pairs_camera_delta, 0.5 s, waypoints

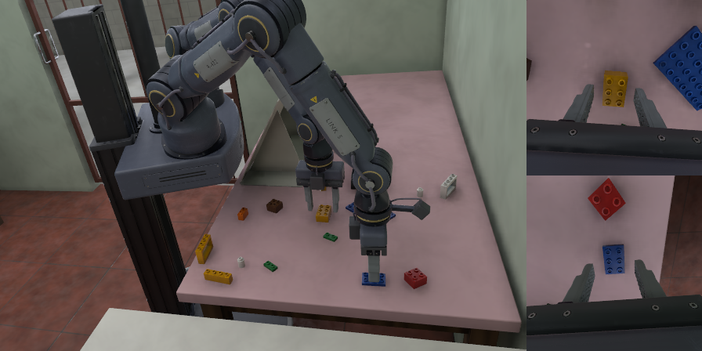R 225 182 893, 14 86 50, -19 52 -83, 53. L 151 77 1112, 14 85 51, 95 4 -32, 53. Base. Camera 1417, -14 -85 -50

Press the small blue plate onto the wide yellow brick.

R: position x=+0 y=+0 z=+0 rotation rx=+0.0 ry=-0.1 rz=+0.4 | L: position x=+2 y=+8 z=+5 rotation rx=-0.1 ry=+0.0 rz=-0.1 grip=-40 | base forward=+0 left=+0 turn_left=+0.0
